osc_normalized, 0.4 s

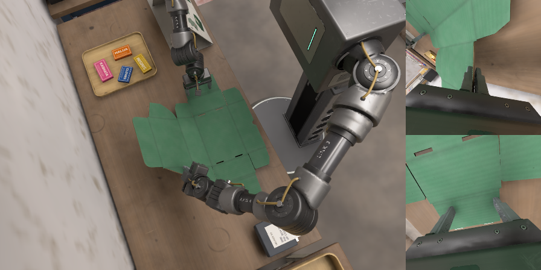R 417 -166 15, 0 0 -100, 100 -1 0, 88. L 586 189 123, 25 -64 -73, 66 66 -36, 7. Base. Camera 557 524 1325, -6 -35 -94, -94 34 -6

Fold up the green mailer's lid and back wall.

[0.000, 0.000, 0.000, 0.000, 0.000, 0.000, -0.60, -0.187, 0.047, 0.067, 0.158, -0.255, -0.459, 0.90, 0.000, 0.000, 0.000]
